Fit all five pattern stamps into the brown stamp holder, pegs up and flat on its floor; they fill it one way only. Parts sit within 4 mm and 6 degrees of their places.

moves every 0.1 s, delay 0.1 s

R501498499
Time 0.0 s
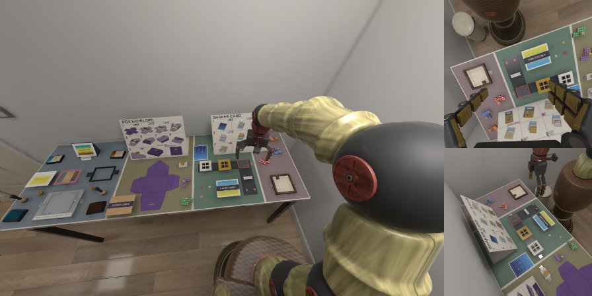C551 R537658359500600499401501517132e546535269

B503502504
B509506514
B518512528
R499500501 B526517540
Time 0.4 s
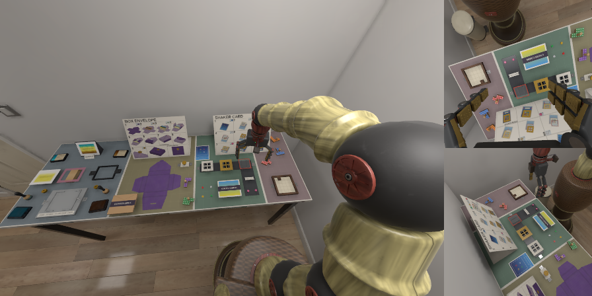C551 R536658360500600499401500517132e545535270

B532521549
B535524554
B535524554
B532522550
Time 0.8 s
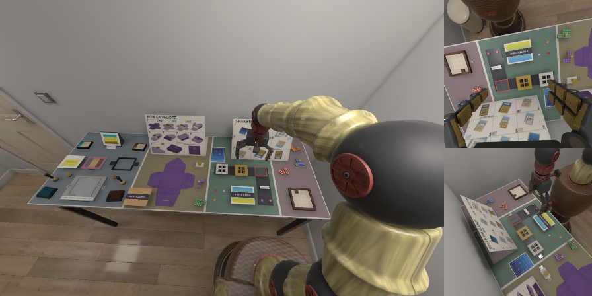C551 R536659359500600499401501517132e547535267

B527518542
B520513531
B511507517
hold
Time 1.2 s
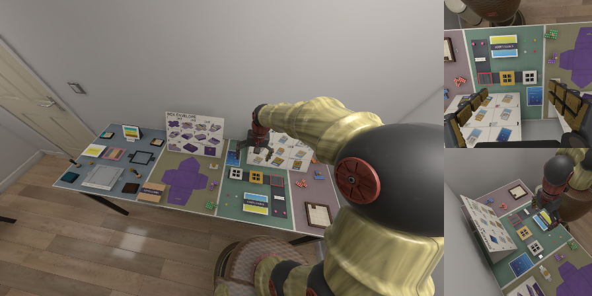C551 R537658358501600499401501517132e547534266

hold
hold
hold
hold
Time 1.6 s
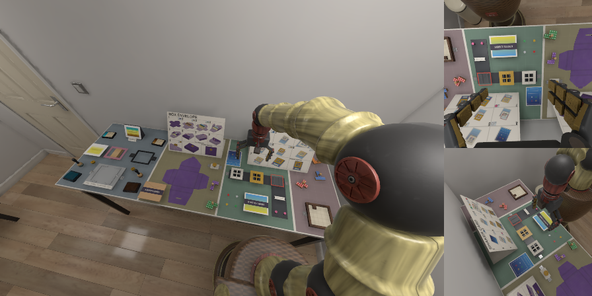C551 R537658359500600499401501517132e545535269

hold
hold
hold
R487508496501502501460
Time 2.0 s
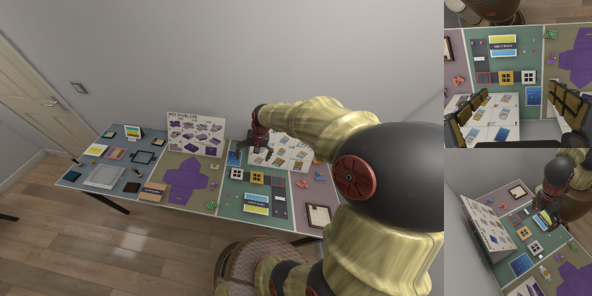C551 R537658359501600499401501517132e546535269

R471519495501505501460
R458528493501507500460
R453531492501508500500
R450532491500508501500
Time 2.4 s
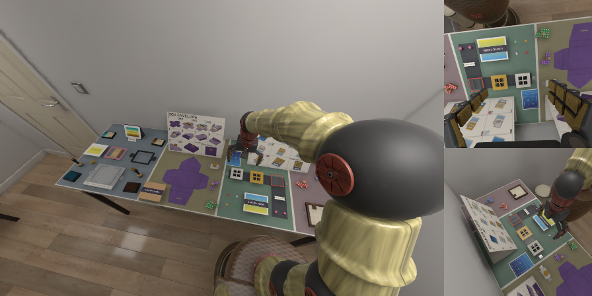C551 R524667357501600500403501524131e542536272

R451532490500508502460
R451533491500508502460
R452534491501508501460
R453535492501508501460
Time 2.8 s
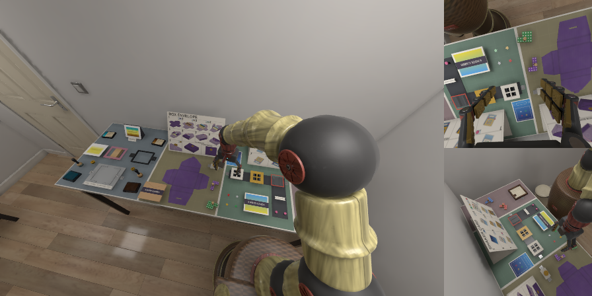C551 R503681354501600500407501536100e533541279

R455535492501508502460
R462536493500508502460
R471535494500507501460
R482531496500505501468
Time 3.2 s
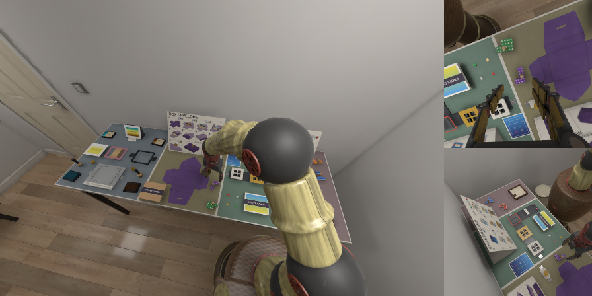C551 R485699351501600500412501547059e520551289

R490525497501504502500
R497514498
hold
R501498499500500500500
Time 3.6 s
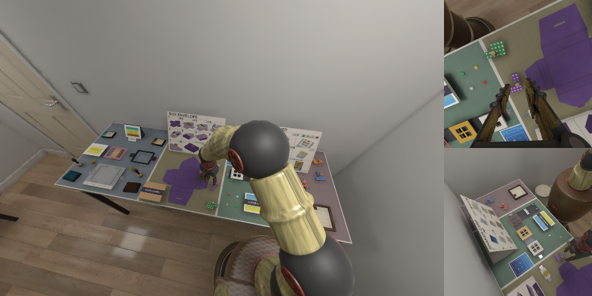C551 R482706350500600500414500551036e517555292

hold
hold
hold
hold
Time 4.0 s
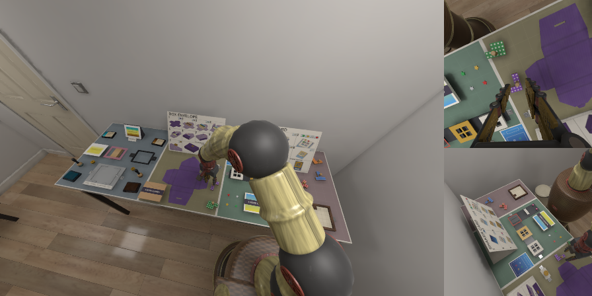C551 R482706350500600500414500551036e516555293

hold
R501497498
R501497498
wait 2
R506511503
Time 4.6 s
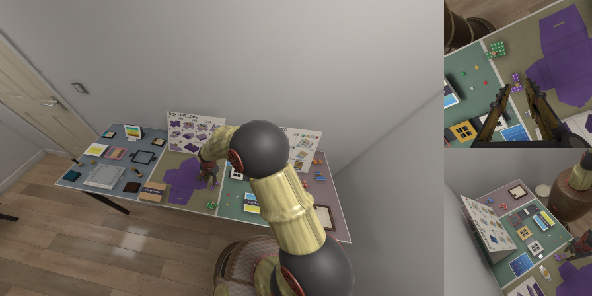C551 R482706350500600500414500551036e517555292

R510524506500501500490
R509534505500502500500
R504532503
R502526499
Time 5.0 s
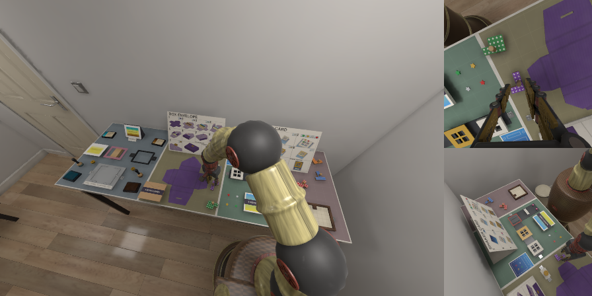C551 R485715352500600500414500552036e515560298

R501517498
R501507499
R501501499
hold
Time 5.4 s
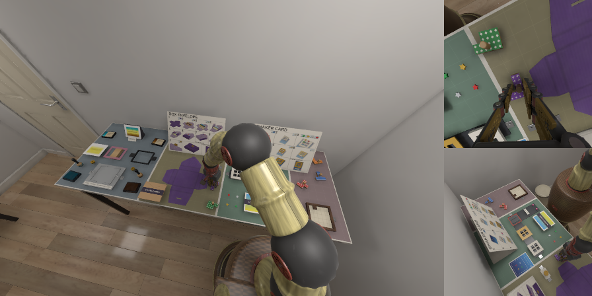C551 R485723352500600500415500552026e513565302

R501498499500500501474
hold
hold
hold
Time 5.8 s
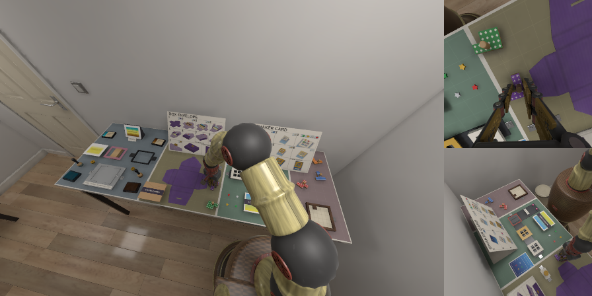C551 R485723352499600500415500552026e513565302

hold
hold
hold
hold
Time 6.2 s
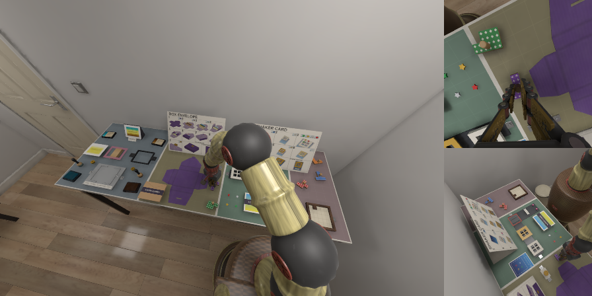C551 R485723352499600500415500552012e513565302

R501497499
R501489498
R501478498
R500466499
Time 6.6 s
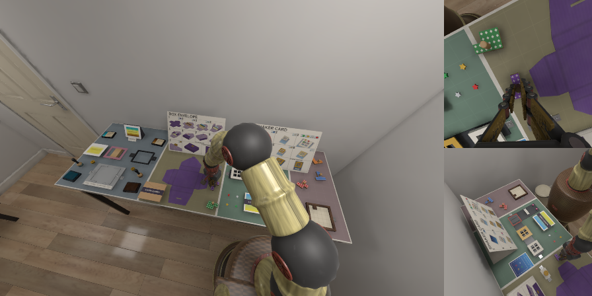C551 R485721352499600500415499552011e515563300

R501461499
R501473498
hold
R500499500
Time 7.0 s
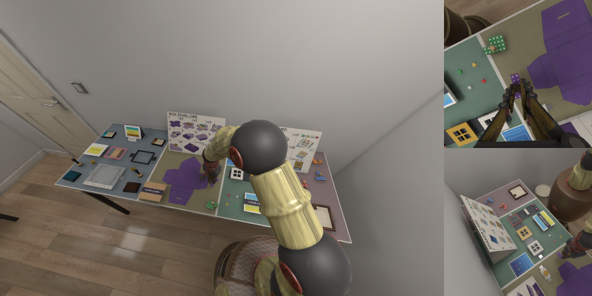C551 R485709352499600500415499552011e517557296

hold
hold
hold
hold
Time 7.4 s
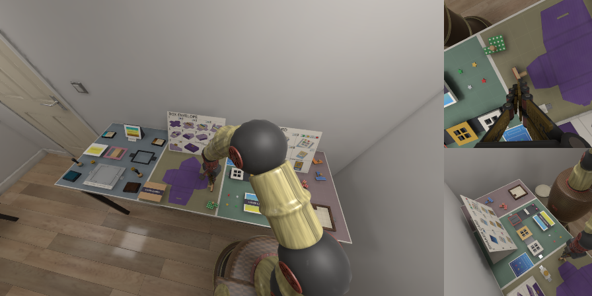C551 R485710352500600500415500552000e517557295

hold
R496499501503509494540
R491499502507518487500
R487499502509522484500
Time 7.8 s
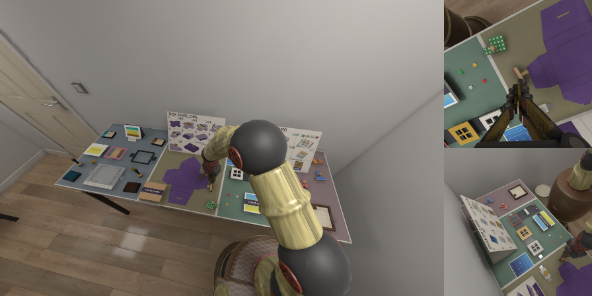C551 R484710353502600501417501556000e515557295

R487499502509523483500
R488499502509523483500
R489499502509523483500
R489499502509523483500
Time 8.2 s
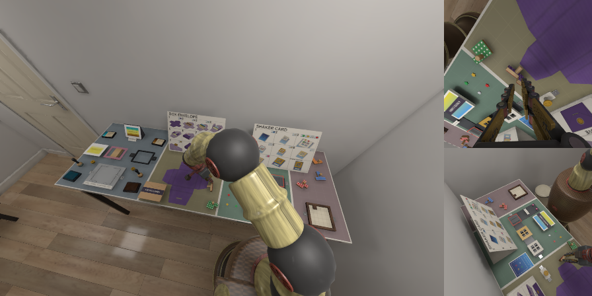C551 R480710354528596509440510580021e504563295

R488499502509523483500
R488499502509523483500
R489498502509523484500
R489499501509523484500
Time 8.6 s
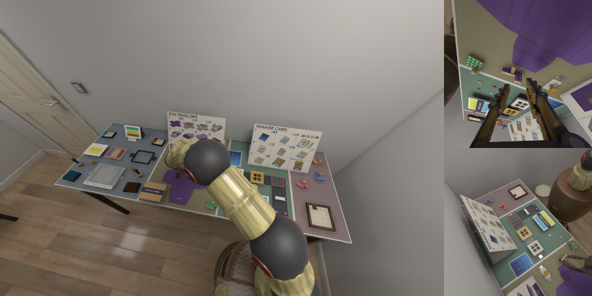C551 R474710356556583506477508597040e487579299

R489498501509522484500
R493499499506515489500
hold
R502498498
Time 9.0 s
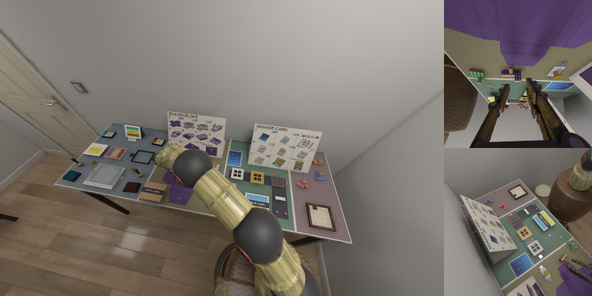C551 R470710356571571498502500600040e481590302

hold
hold
hold
R500499500
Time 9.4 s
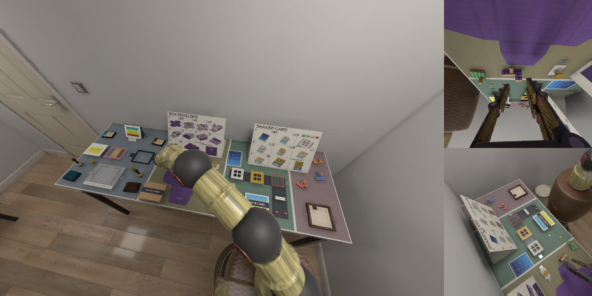C551 R470709356571571498503500600040e480591303

R500499500
hold
hold
hold
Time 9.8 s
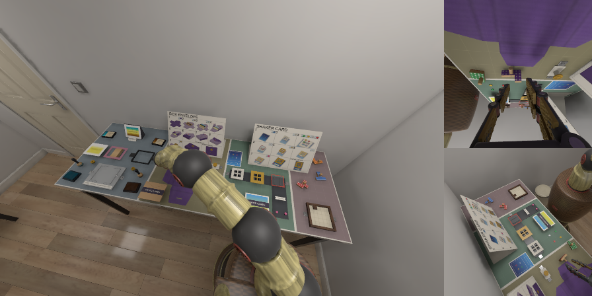C551 R470710356571571498503500600040e480591303

R504503498500500499495
R508508498501500498500
R510511498501500498500
R510510499501500499500
R510510499501500499500
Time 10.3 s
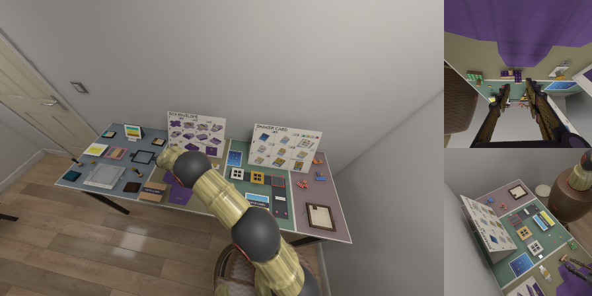C551 R473714356572569499503499600035e480594304

R511509499
R511509498
R512508498
R512509498
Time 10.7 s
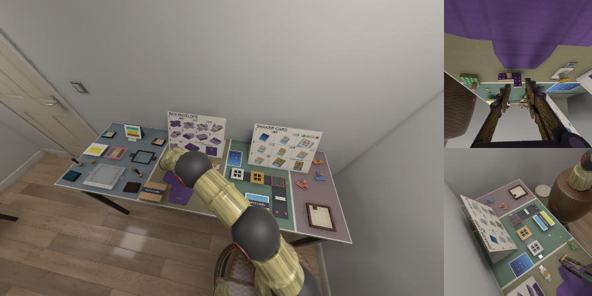C551 R476718356573568499503498600035e480595305

R510508499
R507504498
hold
R501498499
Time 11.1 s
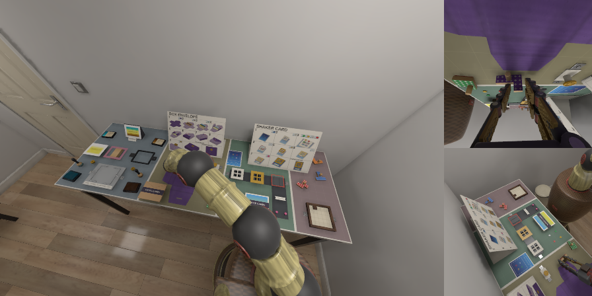C551 R480721356573568499503498600035e481596306

R500498499500500500477
hold
R501498499
hold
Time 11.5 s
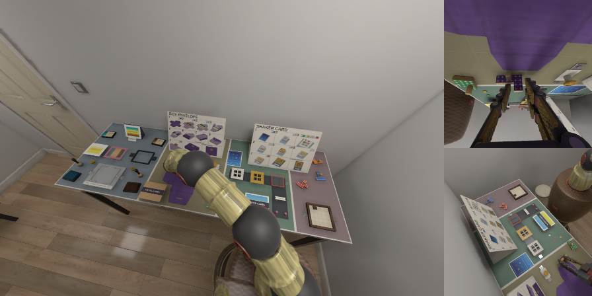C551 R480721356573568499503499600035e481596306

hold
hold
hold
hold
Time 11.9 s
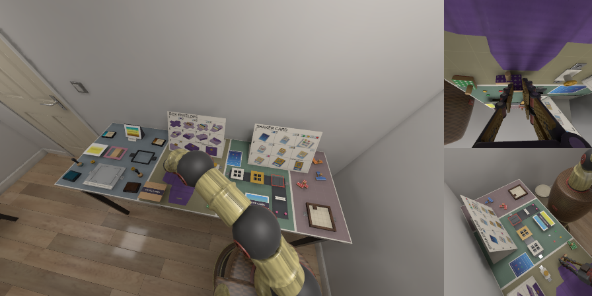C551 R480721356573568499503499600021e481596306

R501497499
R501491499
R501483499
R501475499
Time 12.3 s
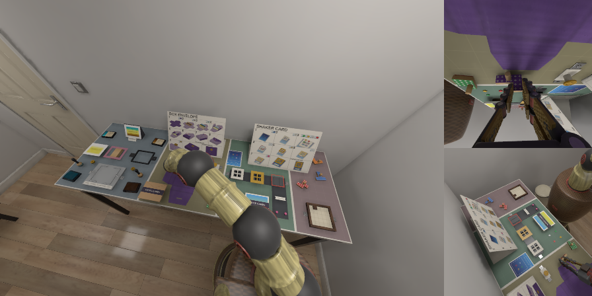C551 R480720356573568499503499600020e481595306

R501471498
R501476498
R500483499
R501491499
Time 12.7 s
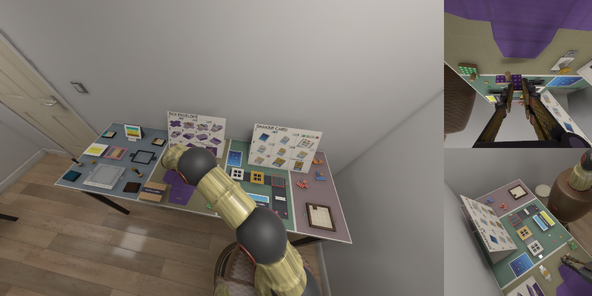C551 R480711356573569499503498600020e483588304

hold
hold
hold
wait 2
R502497498
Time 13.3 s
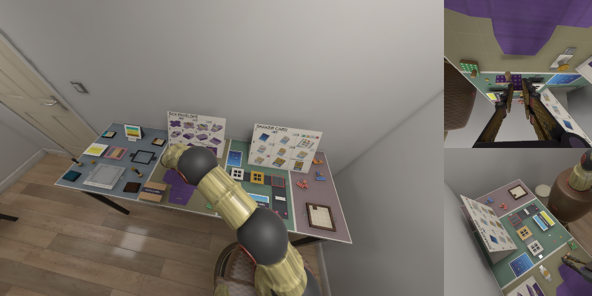C551 R480709356573568499503498600020e484587303

hold
hold
hold
R505496498502500512500
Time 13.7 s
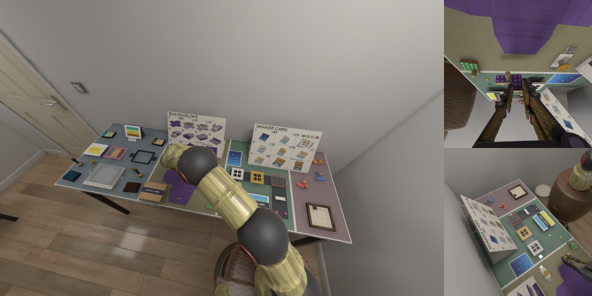C551 R480709356573568499503498600020e484587303

R510494498504500524500
R514490498505500531500
R514491497505500532500
R511493498505500531500
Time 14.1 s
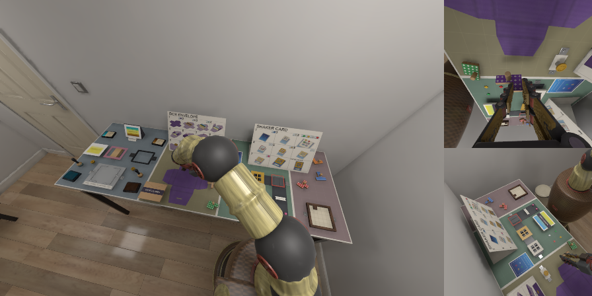C551 R484707355547588503504495600020e497572298

R509496499505500530500
R509500499504499530500
R510503498504499529500
R511503499504500525500
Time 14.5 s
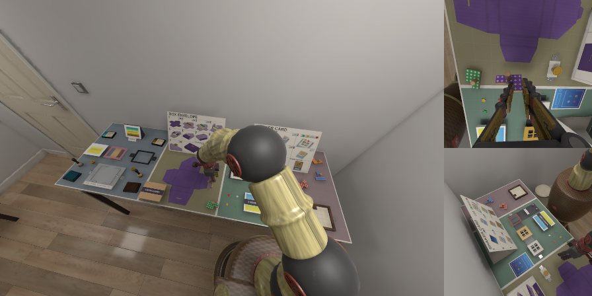C551 R488707355500600510507490599020e520555291

R510503499504500520500
R508503499503500518500
R507506499503500518500
R506509499503500519500
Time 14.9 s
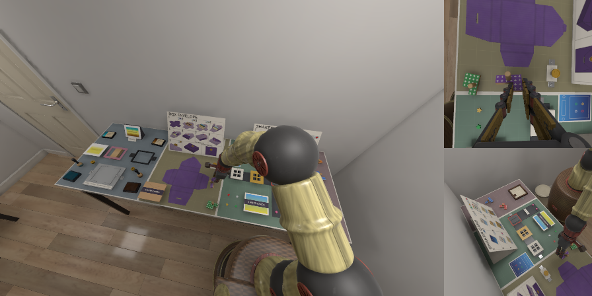C551 R491709355476596513510489599020e528555290

R506511498504499520500
R505517499503499516500
R503527499
R501526499
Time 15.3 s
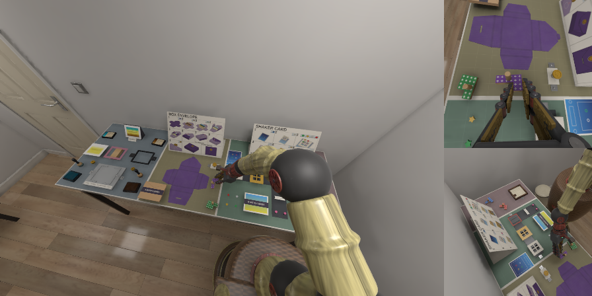C551 R493716356454587517512487598020e537567286

R500514499
R500501498501500501500
hold
hold
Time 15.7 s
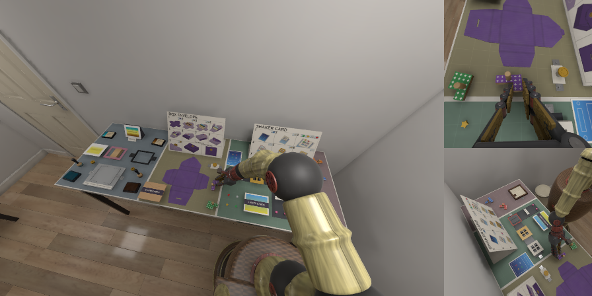C551 R493721355453587517512487598020e538573287

hold
R500499500
R500499500
R500499500
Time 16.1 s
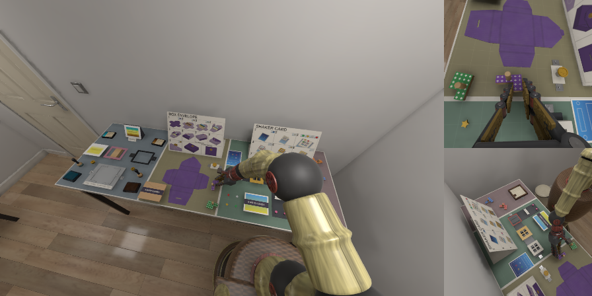C551 R493722355453587517512487598020e538573288

hold
R500499499
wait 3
R501500499
R501501499
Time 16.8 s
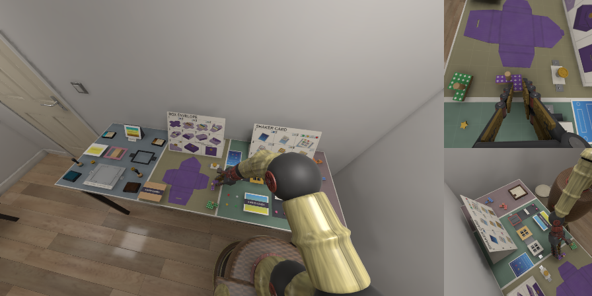C551 R493722355453587517512487598020e538573288

R501502498
R501502499
R501502499
R501501499
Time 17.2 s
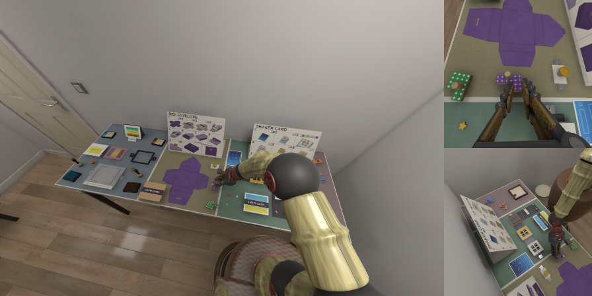C551 R493724355453587517512487598020e538574288

R500501499
hold
R501500499
R501498499
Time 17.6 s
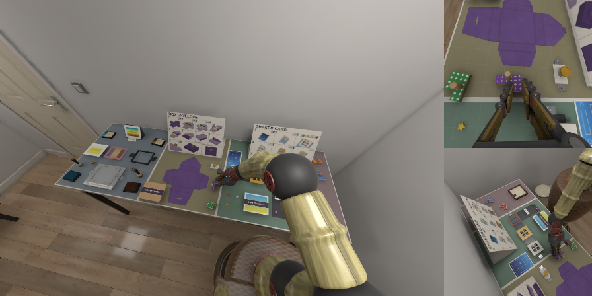C551 R492724355453587517512487598020e537575289

hold
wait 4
R501498499500500500515
hold
hold
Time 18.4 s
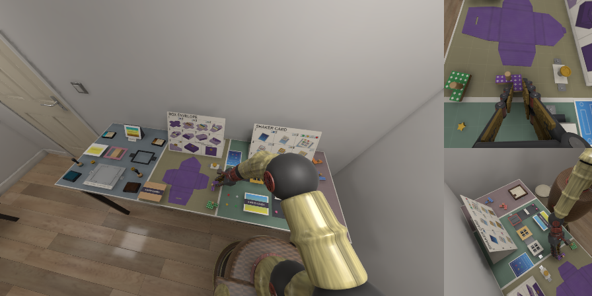C551 R493724355453587517512487598020e538575289

hold
hold
hold
hold
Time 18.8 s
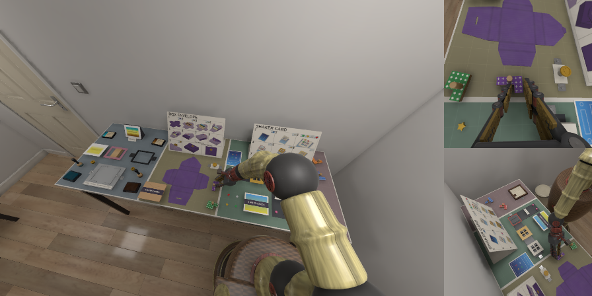C551 R493724355453587517512487598033e538575289

hold
R503492498
R509481495
R511473494501498498500
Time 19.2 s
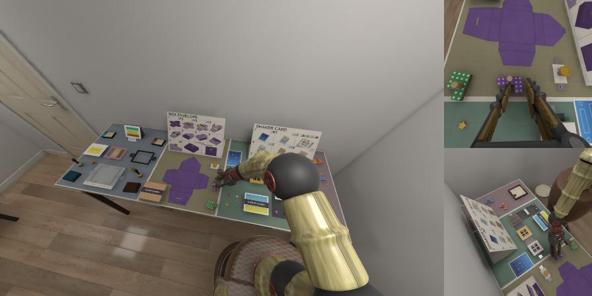C551 R493723355453587517512487598035e538574288

R508475493501493496500
R501480495501486494500
R496486497501479491500
R492489498502475489500
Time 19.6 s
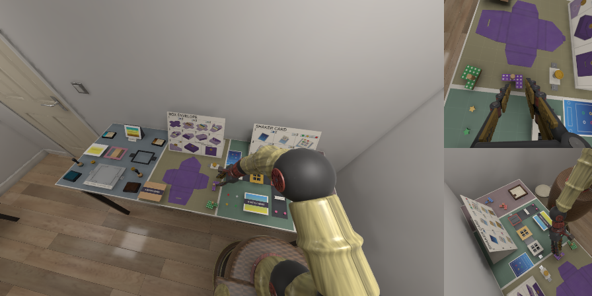C551 R495713354458590511493484599035e538565287

R491490498503474488500
R491491496503474488500
R492492496503475489500
R492494497503475489500
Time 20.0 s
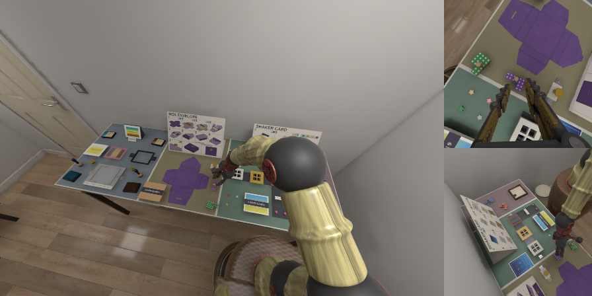C551 R492710352470595503459484590035e534561288

R492497498503475488500
R491499497503474488500
R491501497503474489500
R491501497503475489500
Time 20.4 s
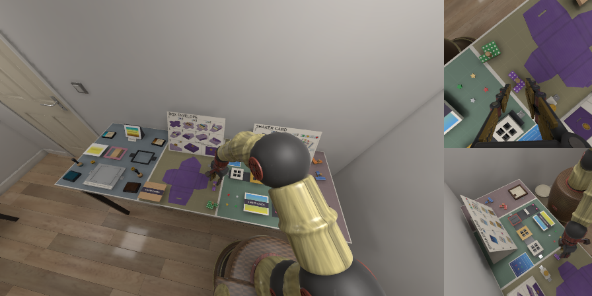C551 R488710352486599499427490568035e527560290

R492500498503475489500
R494499498502480491500
R497499498501490495500
hold
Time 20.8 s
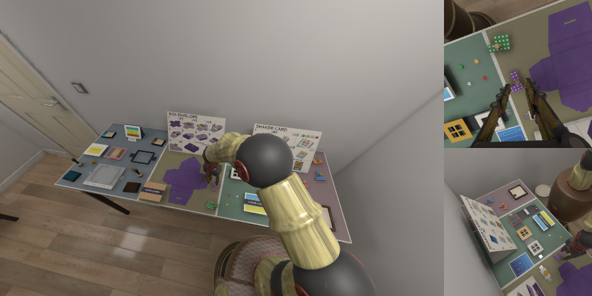C551 R486710351500600500409500542035e520561291

hold
hold
hold
hold
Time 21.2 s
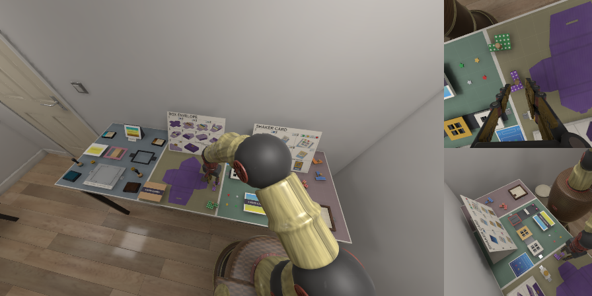C551 R485710352500600500409500542035e519562291

R501498498
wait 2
R501498498
hold
R501500498500499500491
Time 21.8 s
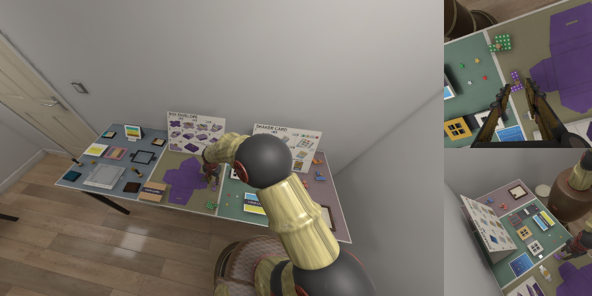C551 R486710351500600500409500542035e520561290

R503509499500497500500
R505518499500495500500
R504524499500495500500
R502524499
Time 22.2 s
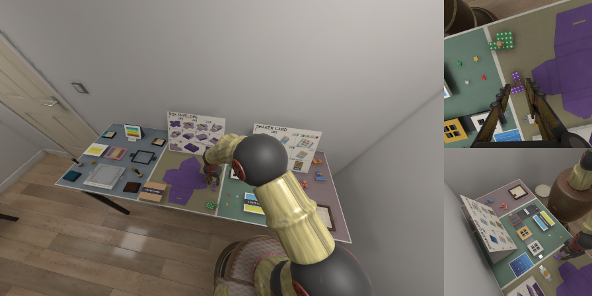C551 R486717351501600500407501537032e518565294

R501518498
R501511498501499501500
R501504499
hold
